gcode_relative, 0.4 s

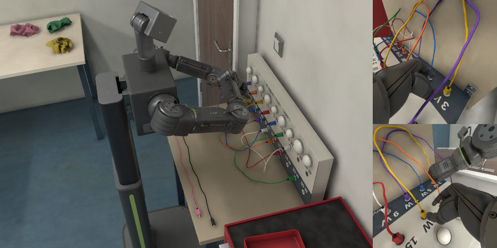R 519 177 204, 71 -31 -63, 2 91 -41, 10, tips 13 23 104, 13 55 105, 6 37 62, -8 34 55, -18 33 50. L 522 309 88, 71 31 -63, -3 91 42, 11, tips 13 -23 104, 13 -56 105, 5 -36 62, -8 -34 56, -18 -33 50. Base. Camera -55 -1282 1440, 13 73 -67, 97 -23 -6

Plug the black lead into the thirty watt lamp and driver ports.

T1 G91 G1 X-54.2 Y-64.9 Z-13.7 A10.7 B0.3 C-3.9 S11.2
T1 M100 (thumb) 0.1 -1.2 0.0
T1 M100 (index) 0.1 1.5 0.1
T1 M100 (ring) -0.2 -0.1 1.3
T2 G91 G1 X-37.6 Y0.0 Z20.5 A-2.0 B-1.8 C9.5 S6.2
T2 M100 (thumb) 0.0 -3.8 -1.1
T2 M100 (index) 0.1 3.6 -1.0
